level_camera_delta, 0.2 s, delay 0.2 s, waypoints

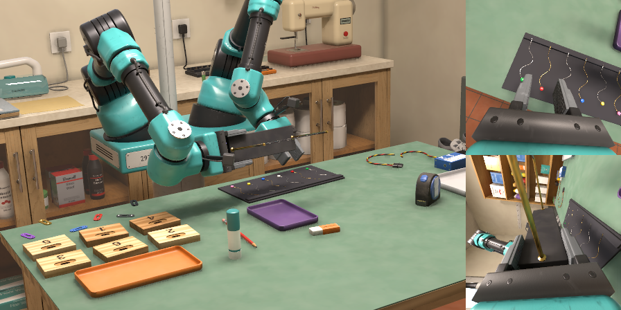R -5 471 1720, 85 1 53, 15 96 -26, 60. L 121 551 1916, 50 68 -54, -73 0 -68, 40. Camera 1401, -1 27 96, 100 5 0

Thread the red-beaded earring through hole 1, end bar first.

R494499500525500514490 L500500500500501500500
